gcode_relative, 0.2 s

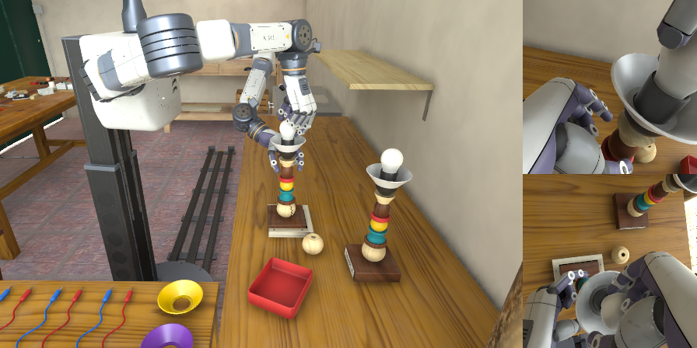R 525 -150 305, -42 28 -86, 72 -48 -50, 31, tips 16 16 124, 15 80 126, 7 43 74, -10 40 66, -21 39 59. L 527 -150 179, 26 -78 -57, -95 -31 0, 32, tips 15 -15 125, 15 -79 126, 6 -44 74, -10 -41 66, -21 -39 59. Base. Camera 576 -1015 588, -13 89 -45, 99 15 1

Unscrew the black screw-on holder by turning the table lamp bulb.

T1 G91 G1 X-0.3 Y-0.2 Z0.7 A0.1 B-0.1 C-25.4 S30.7
T2 G91 G1 X0.0 Y0.0 Z0.0 A0.0 B0.0 C0.0 S31.6
